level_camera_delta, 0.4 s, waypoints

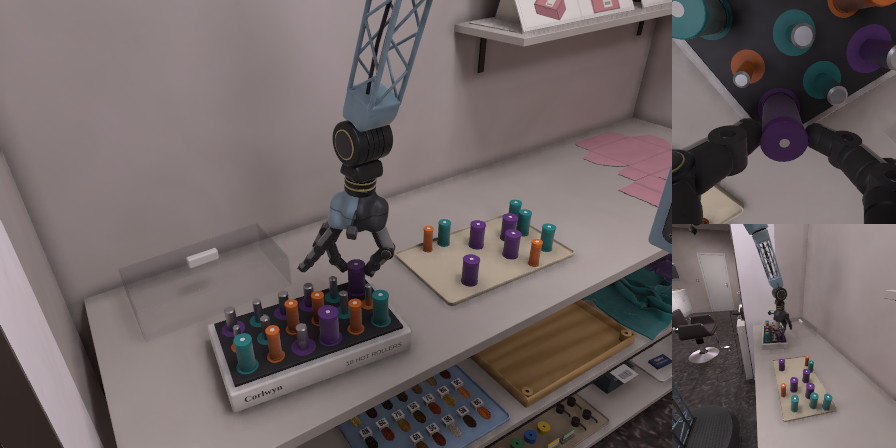R 9 627 870, -7 100 2, -97 -8 23, 32, tips 0 -29 175, 30 105 172, 0 26 178, -30 95 176. Camera 750, -3 52 86, 100 5 0

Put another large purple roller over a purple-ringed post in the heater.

R500503500499499500486t500509498i500504497m500487496r500500500
